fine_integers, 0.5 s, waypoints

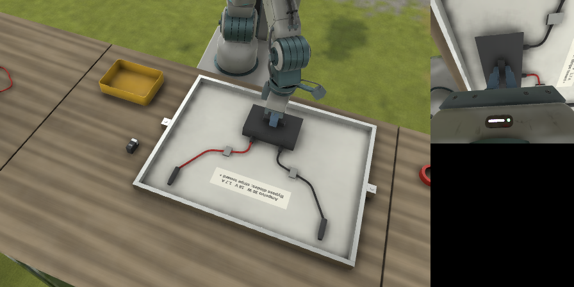R 421 198 51, 0 0 -100, 100 -7 0, 13. Camera 1059 218 782, -56 -16 -81, -30 95 2
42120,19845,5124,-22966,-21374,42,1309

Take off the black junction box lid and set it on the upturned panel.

42174,19971,7826,-22960,-21371,48,26
